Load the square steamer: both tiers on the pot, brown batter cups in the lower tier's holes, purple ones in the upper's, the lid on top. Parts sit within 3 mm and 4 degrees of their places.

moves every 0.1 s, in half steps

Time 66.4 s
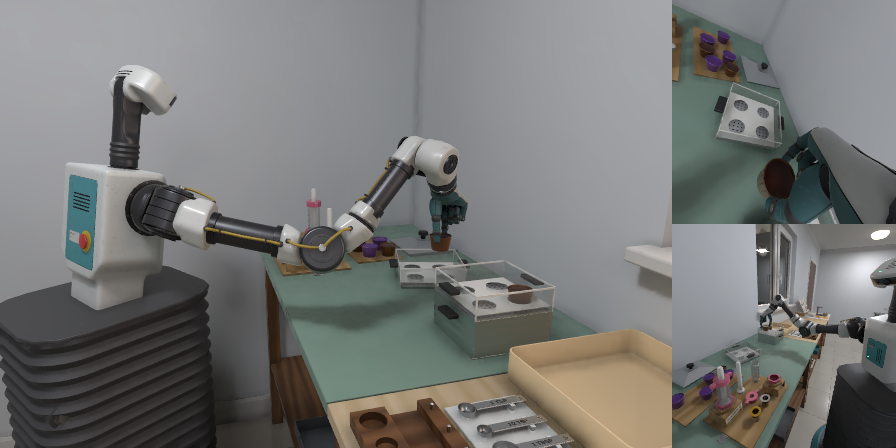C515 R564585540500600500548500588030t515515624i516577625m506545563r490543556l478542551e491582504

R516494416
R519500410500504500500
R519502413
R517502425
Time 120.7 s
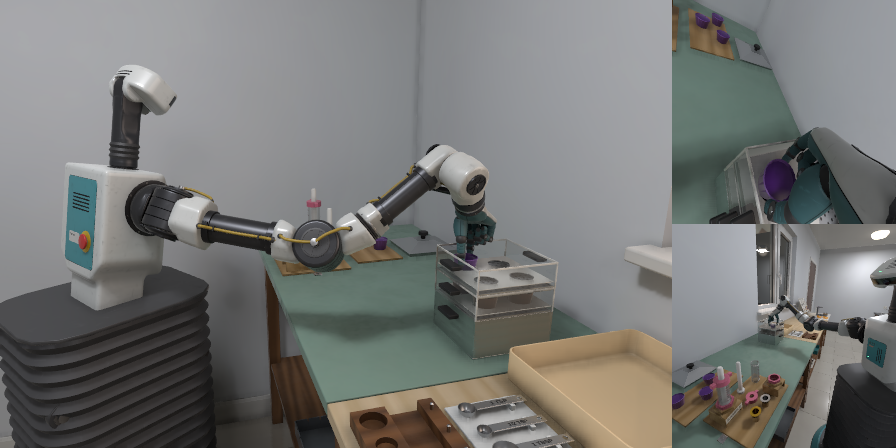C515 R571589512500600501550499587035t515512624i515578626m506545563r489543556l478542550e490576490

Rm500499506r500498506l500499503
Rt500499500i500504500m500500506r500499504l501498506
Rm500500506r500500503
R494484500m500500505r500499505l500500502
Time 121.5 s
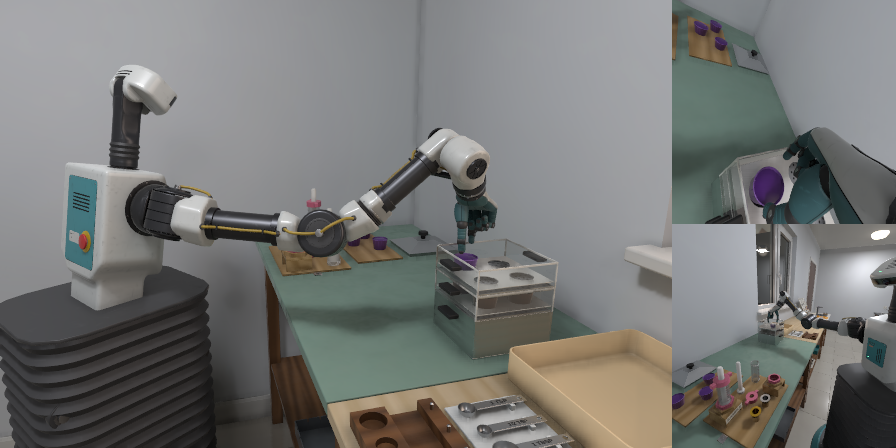C515 R571580513500600501550499587041t515508624i515585626m506544574r490540565l478539558e492569498

R488460571500494500500
R488488591497492500500
R488506596497492500500
R488512596500492500500
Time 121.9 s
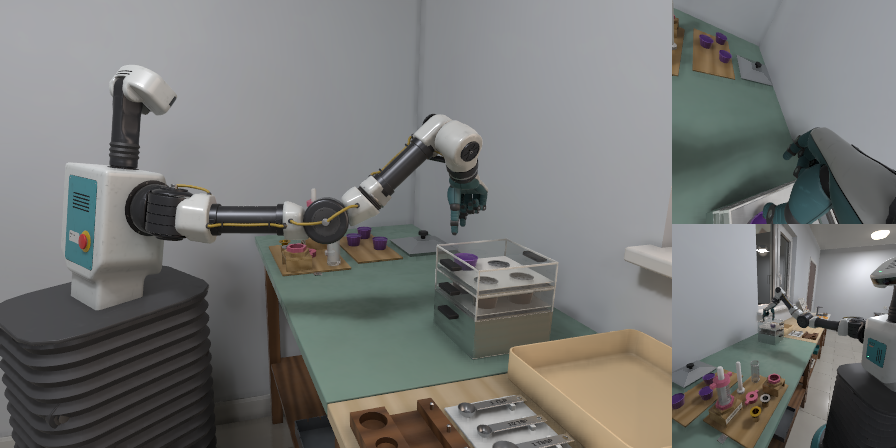C515 R570576529500600500545500589041t515508624i515585626m506544574r490541566l479539559e493567510

R488516591500494500500
R489514584501494499500
R490512574
R491506550500496500500
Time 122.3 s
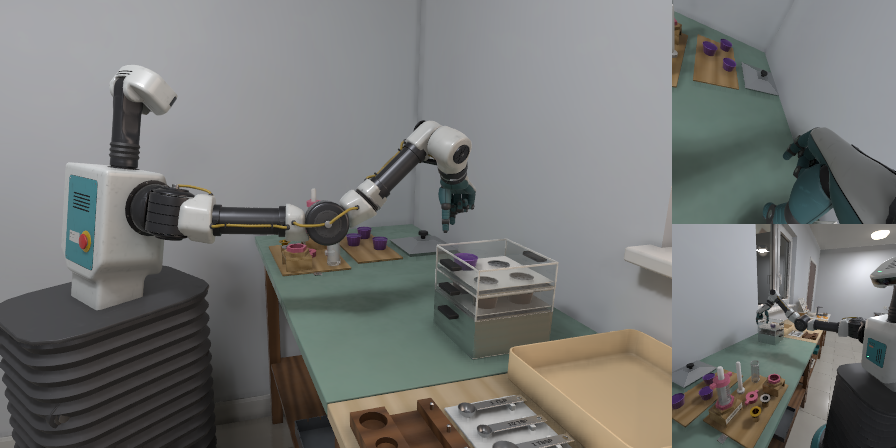C515 R569579547500600500542500591041t515508624i515585626m506544574r490541566l479539559e493570519

R494500524
hold
hold
R496496499
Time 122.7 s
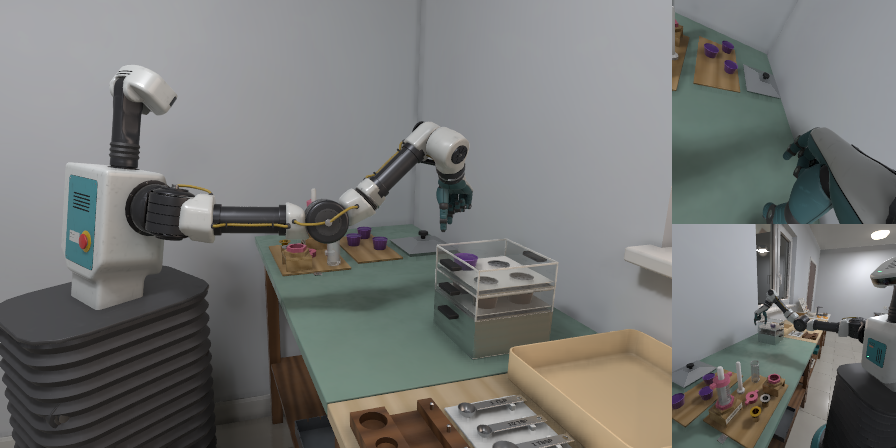C515 R569580550500600500541500591041t515508624i515585626m506544574r490541566l479539559e492570521

hold
hold
R497496500
hold
hold
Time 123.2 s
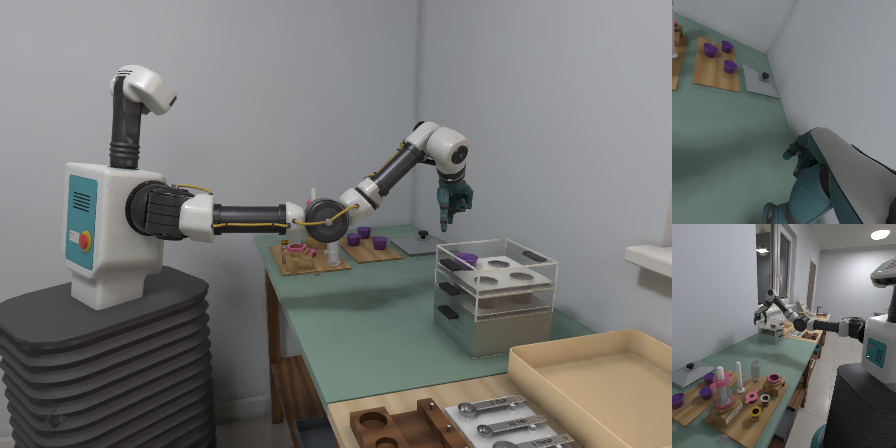C515 R569580550500600500541500591041t515508624i515585626m506544574r490541566l479539559e492569521

hold
B500499503
B502496512
B505492525
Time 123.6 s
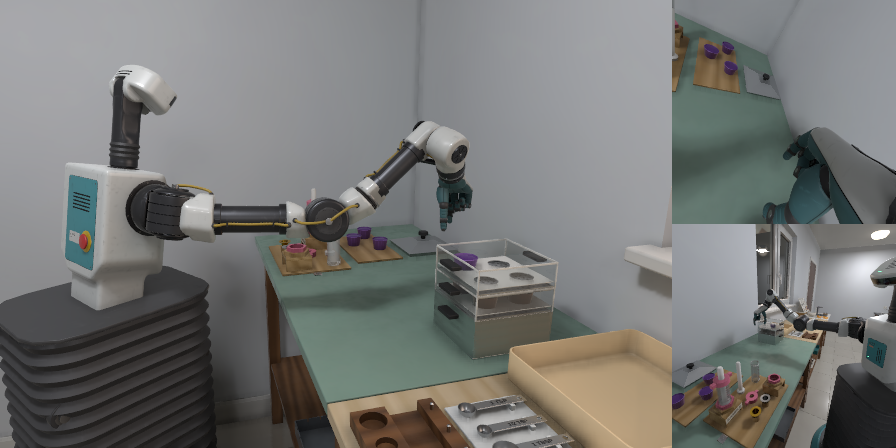C515 R569580552500600500539500592041t515508624i515585626m506544574r490541566l479539559e493569523

B507488538
B509485549
B511482558
B512479565
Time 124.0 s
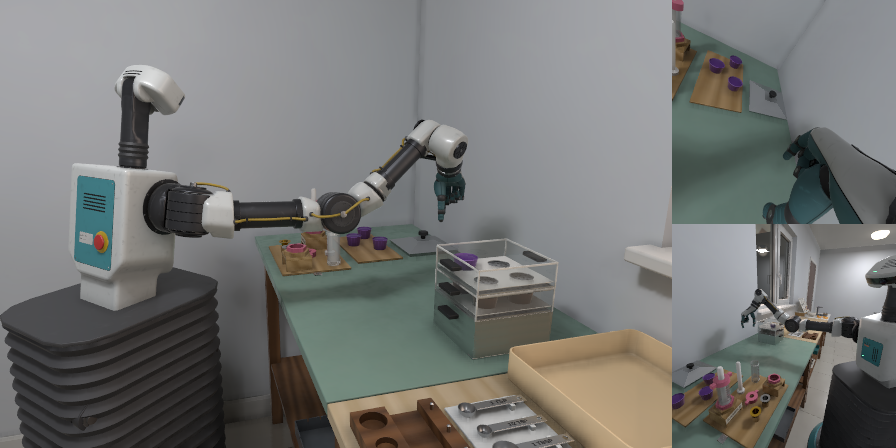C515 R571580581500600500526500597041t515508624i515585626m506544574r490541566l479539559e500569540

B513478570
B514478575
B514478574
B513478572
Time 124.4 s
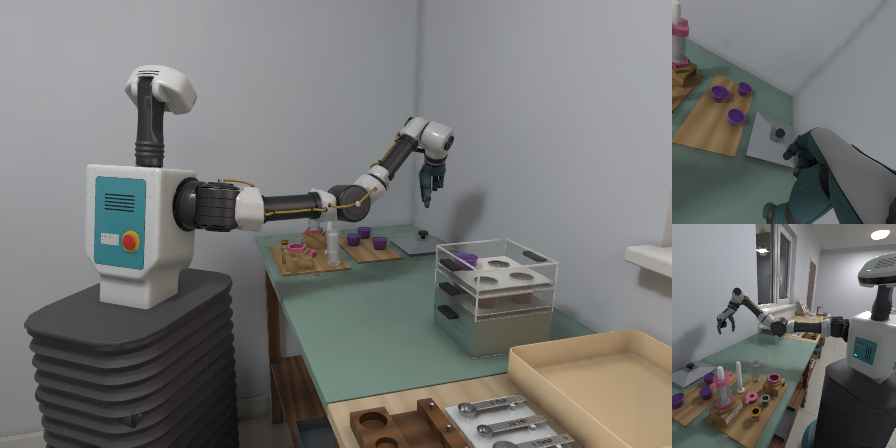C515 R566580623500600500503500600041t515508624i515585626m506544574r490541566l479539559e506569568

B512479567
B511481561
B509485550
B507488540
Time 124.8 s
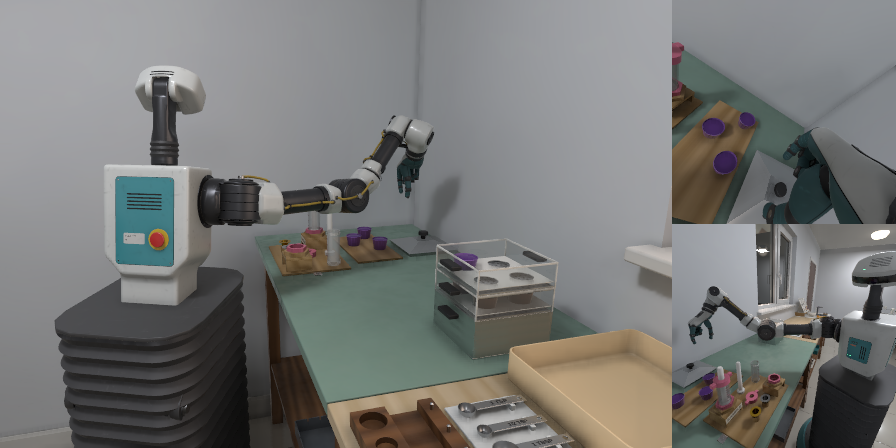C515 R555580657500600500485500599041t515508624i515585626m506544574r490541566l479539559e506569592

B505491528
B503495515
hold
hold
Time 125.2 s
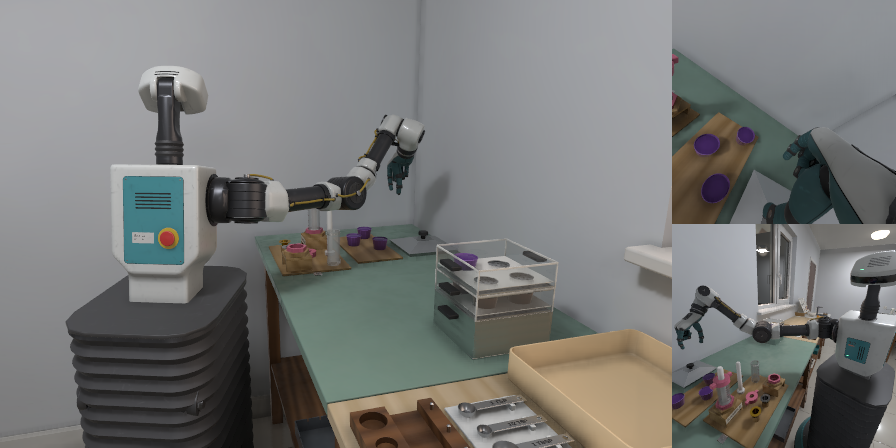C515 R550580667500600500479500598041t515508624i515585626m506544574r490541566l479539559e505570599

hold
hold
hold
hold
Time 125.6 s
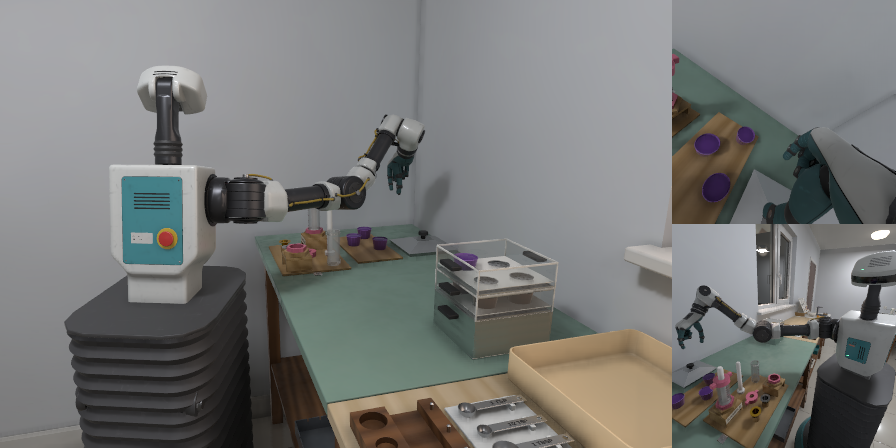C515 R550580667500600500480500598041t515508624i515585626m506544574r490541566l479539559e505569599

hold
hold
R481512515
R466528536500498500500
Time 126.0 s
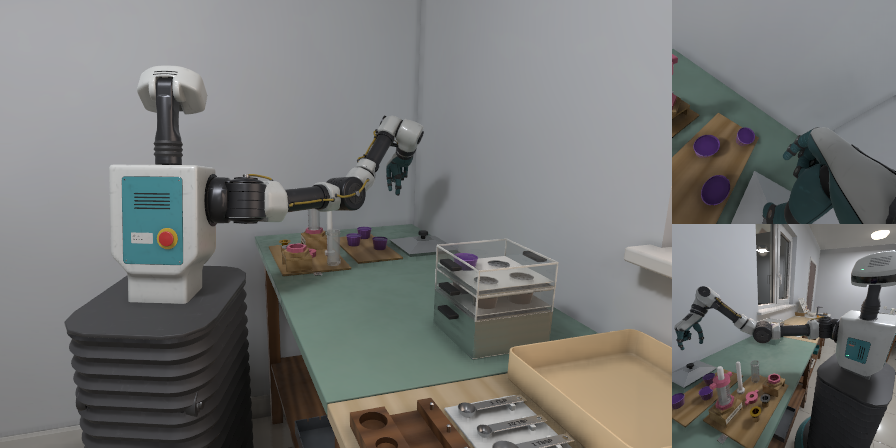C515 R549582669500600500480500598041t515508624i515585626m506544574r490541566l479539559e505570599

R449546556500494500500
R441552565500494500500
R435558571500492500500
R435558571501492499500
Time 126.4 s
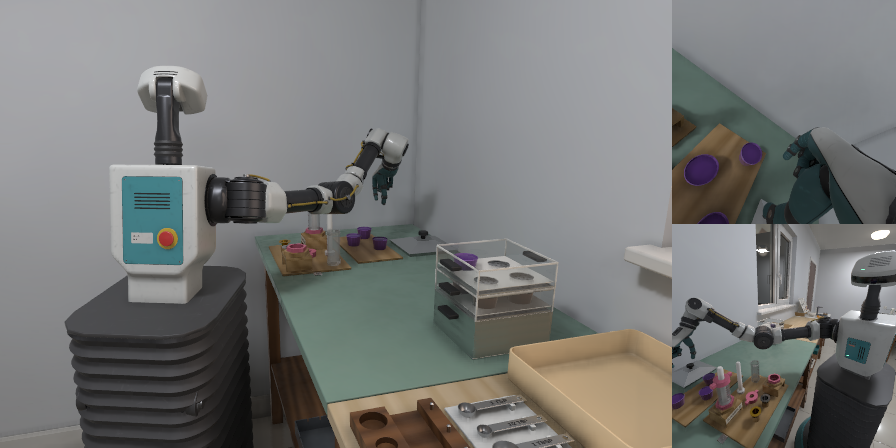C515 R537593683499600500475500597041t515508624i515585626m506544574r490541566l479539559e498574605

R437562567501494499500
R442566561501494499500
R457566545
R470560529501496499500
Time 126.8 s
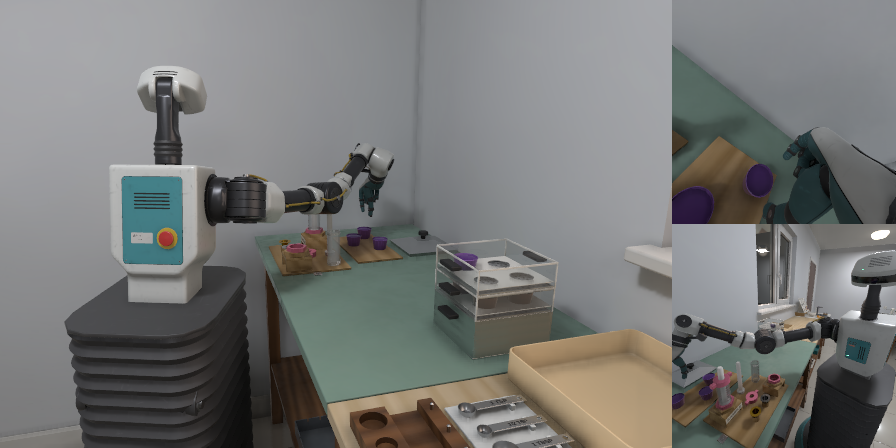C515 R528607694500600500471500596041t515508624i515585626m506544574r490541566l479539559e490576611

R483552512
R492536503
R496518499
R496504496
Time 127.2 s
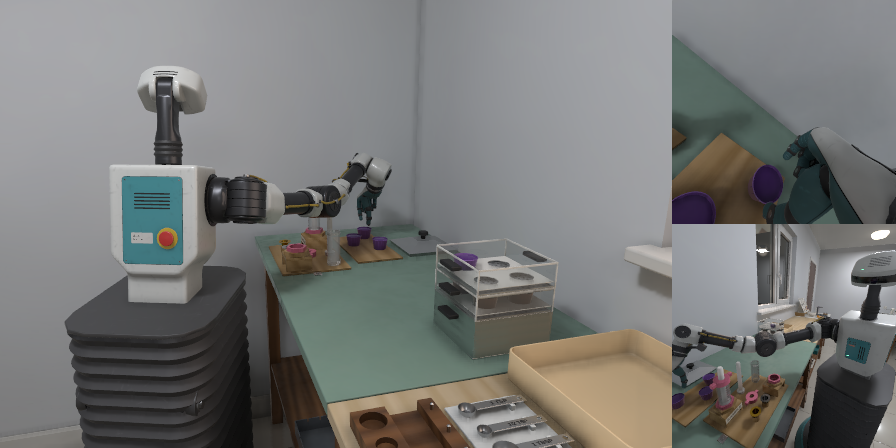C515 R527614696500600500470500596041t515508624i515585626m506544574r490541566l479539559e488578611

hold
hold
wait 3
R496494493
hold
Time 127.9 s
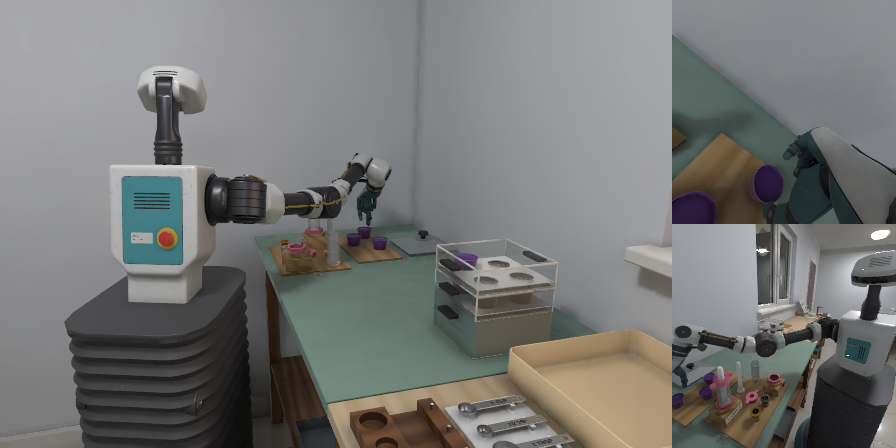C515 R526614696500600500470500596041t515508624i515585626m506544574r490541566l479539559e488579611

hold
hold
R496516496499498501500
R496536496
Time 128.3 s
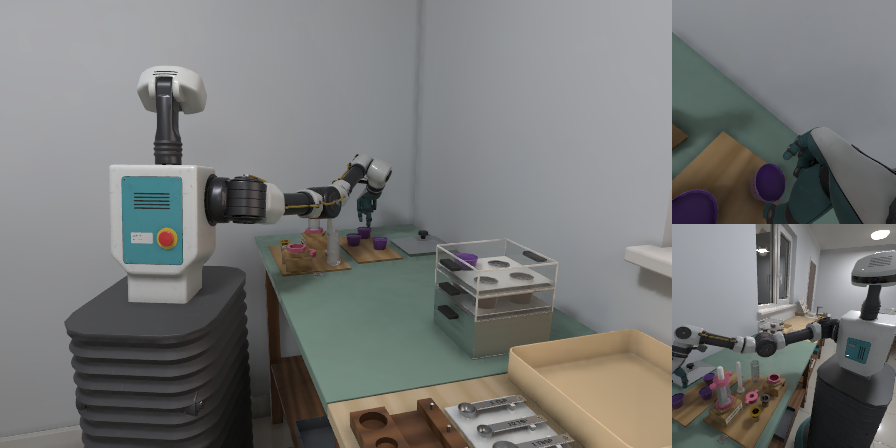C515 R526616696500600499470500595041t515508624i515585626m506544574r490541566l479539559e488579611

R496540496
R498530496
R497514494
hold
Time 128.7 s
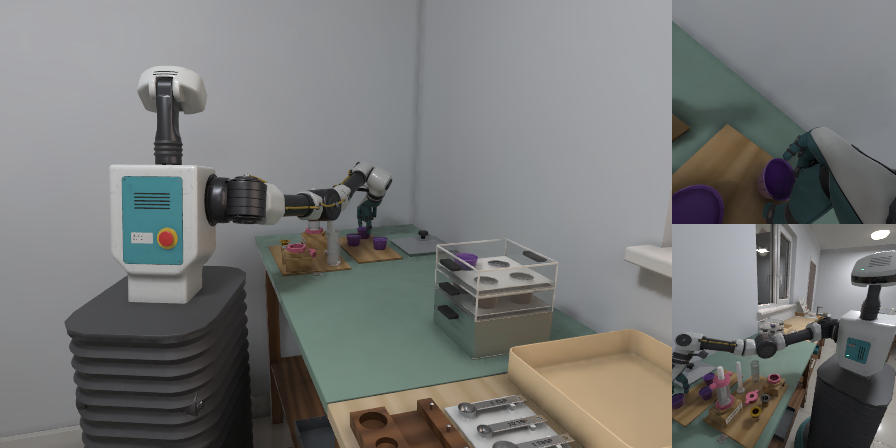C515 R526622696500600500470500595041t515508624i515585626m506544574r490541566l479539559e488581611

hold
hold
Rt500505500i500497500
hold
Rt500505500i500496500
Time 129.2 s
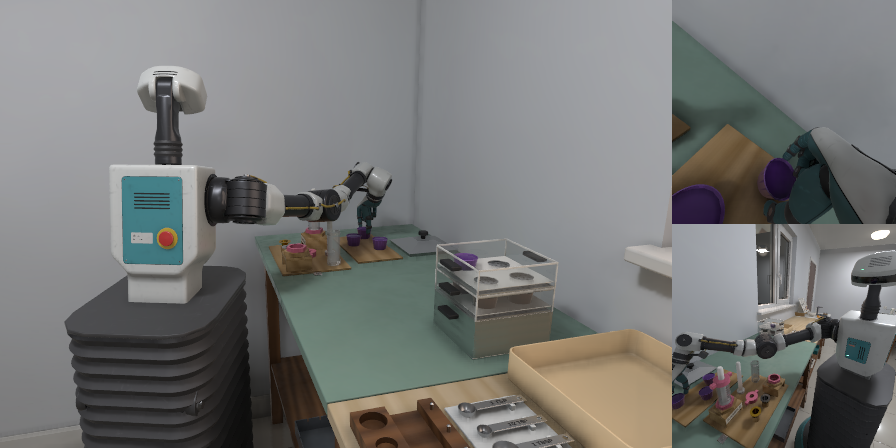C515 R526622696500600500470500595036t515512624i515583626m506544574r490541566l479539559e488581611

Rt500504500i500496500
Rt500503500i500496500
Rt500503500i500495500
Rt500499500i500495500
Rt500503500
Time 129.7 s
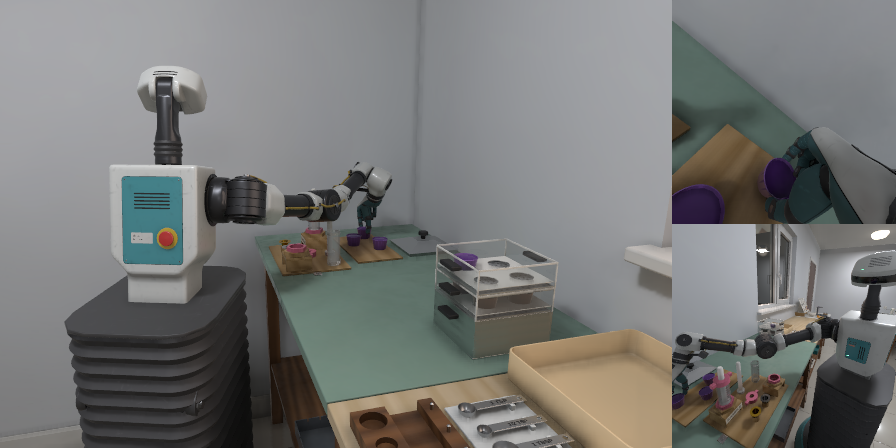C515 R526622696500600500470500595032t515514624i515578626m506544574r490541566l479539559e488581611

Rt501508499i501493499m500500497r500500497l500500498
Rt501510499
R496480496t501511499i501491499m500500497r500500497l501500497
R497454497500502500500m500500497r500500497
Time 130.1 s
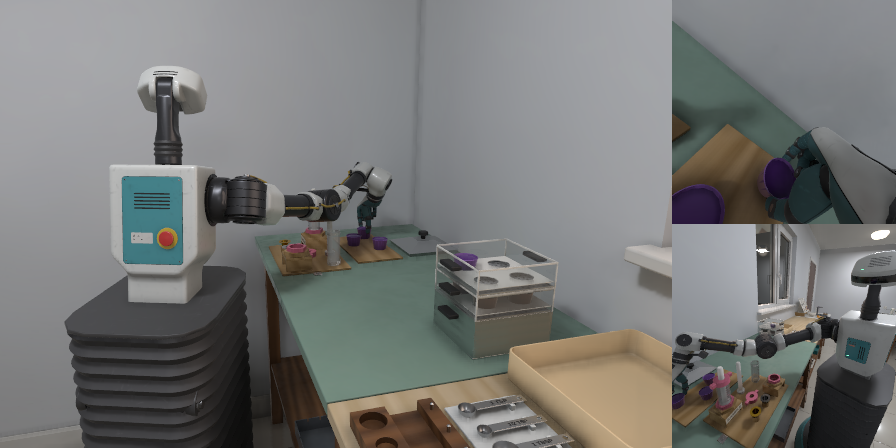C515 R526622695500600499470501595030t515516624i515577626m506544571r490541563l479539557e488581611

R511426491501510499500m500500497l501501498
R535416481500522500500m500500497r500500497l500501498
R559422470500532500500
R573434464500538500500m500500497r500501497l500500498
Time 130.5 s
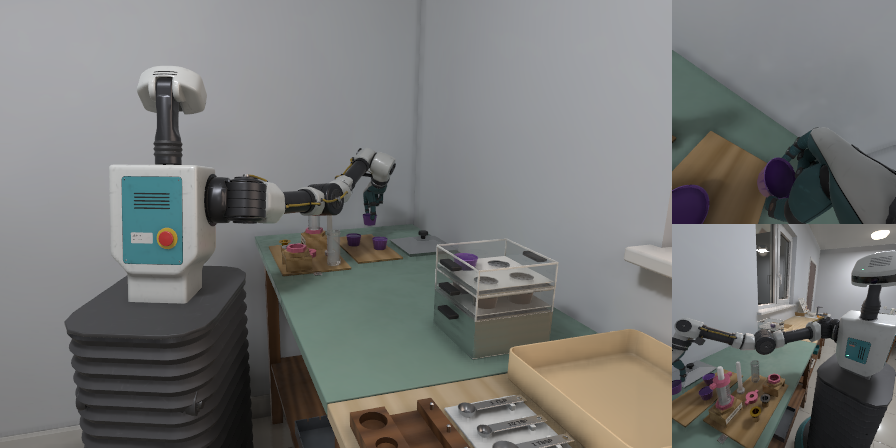C515 R533607693500600500483500598030t515516624i515578626m506544567r490540560l479540554e491576610

R573450459500540500500
R568458457500540500500m500500497r500501497l500501498
R561462456500540500500
R557464455501540499500
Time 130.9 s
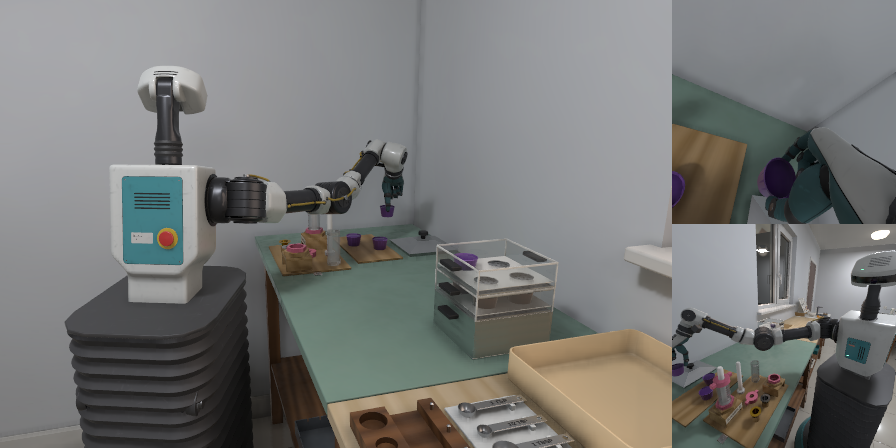C515 R548599686499600500510500599030t515516624i515578626m506544564r490542557l478541552e496575607

R554466452501540499500m500501499r500501499l500501499
R548466452500540500500
R547466451499540499500
R543464449499540499500
